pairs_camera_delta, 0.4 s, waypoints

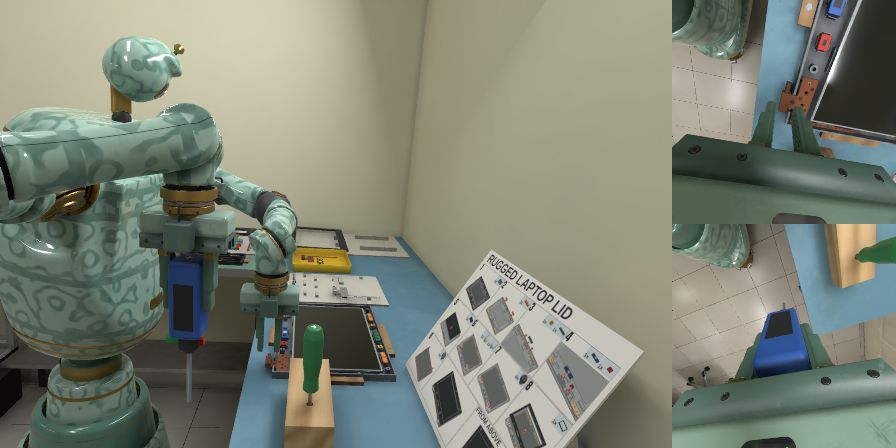R -197 101 606, -7 98 21, 100 8 -3, 42. L -134 240 903, -7 97 22, 100 5 8, 21. Base. Camera 488, 7 -97 -21

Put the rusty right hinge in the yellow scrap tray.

R: position x=+0 y=-1 z=+0 grip=-10 | L: position x=-2 y=+27 z=+6 rotation rx=+0.0 ry=-0.4 rz=-0.1 | base forward=+0 left=+0 turn_left=+0.0
